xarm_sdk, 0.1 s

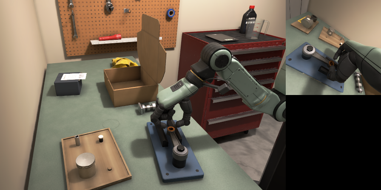R 546 -17 74, 0 0 -100, 99 -12 0, 16, tips 22 31 129, 23 80 131, 8 52 89, -14 48 79. Base. Camera 778 496 490, -23 -85 -47, -97 25 1
arm.set_servo_cartesian([546.3, -17.0, 73.8, 179.9, 0.0, 83.2])
arm.set_gripper_position(117)
arm.move_thumb(22.5, 31.0, 128.6)
arm.move_index(23.3, 79.6, 130.6)
arm.move_middle(7.8, 52.2, 89.4)
arm.move_ring(-13.5, 48.5, 79.2)
base.move(0.0, 0.0, 0.0)

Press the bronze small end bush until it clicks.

arm.set_servo_cartesian([545.8, -16.8, 76.2, 180.0, 0.0, 83.2])
arm.set_gripper_position(22)
arm.move_thumb(22.5, 41.1, 128.6)
arm.move_index(23.8, 72.6, 130.5)
arm.move_middle(7.8, 52.3, 89.1)
arm.move_ring(-13.6, 48.5, 79.4)
base.move(-0.1, 0.0, 0.0)
